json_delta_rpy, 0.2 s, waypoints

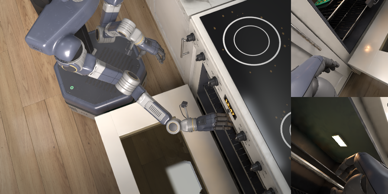R 777 -143 547, 85 37 -38, 36 15 92, 28, tips 15 27 124, 21 69 125, 4 70 125, -12 69 122, -28 71 109. L 325 23 514, -3 -9 -100, -96 -26 5, 96, tips 15 12 123, 21 -106 124, 4 -106 125, -13 -107 122, -28 -104 102. Camera 751 -757 2131, -21 33 -92, 91 41 -6

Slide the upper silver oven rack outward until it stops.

{"right": {"position": {"x": 20.8, "y": 9.4, "z": -0.6}, "rotation": {"roll": 0.6, "pitch": -2.3, "yaw": -0.3}, "grip": 0.23, "thumb": {"thumb_x": -0.7, "thumb_y": 1.9, "thumb_z": 0.5}, "index": {"index_x": 0.0, "index_y": -4.0, "index_z": 0.0}, "middle": {"middle_x": 0.0, "middle_y": -5.0, "middle_z": 0.0}, "ring": {"ring_x": 0.0, "ring_y": -5.0, "ring_z": 0.0}, "little": {"little_x": 0.0, "little_y": -4.5, "little_z": 0.0}}, "left": {"position": {"x": -0.1, "y": 0.0, "z": 0.0}}}
